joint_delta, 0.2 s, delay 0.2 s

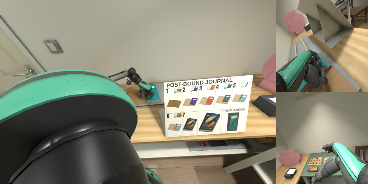R joints 84 118 -32 119 101 -59 72, 380 -427 568, 67 43 -60, 67 -70 24, 96, tips 15 -12 123, 21 106 124, 4 106 125, -13 107 122, -28 104 102. L joints -20 66 21 85 110 -70 -67, 377 481 39, -5 -15 -99, -70 71 -7, 14, tips 17 -27 107, 18 -68 108, 6 -43 74, -10 -40 66, -21 -39 59. Torso joints 270. Base. Head 58 38. Camera 88 73 532, 36 67 -65, 84 -53 -8

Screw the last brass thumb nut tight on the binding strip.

R500499502499500499500500 L386443613599409622700499t500499500i500501500m500500500r500500500l500500500 B500500500 E499500
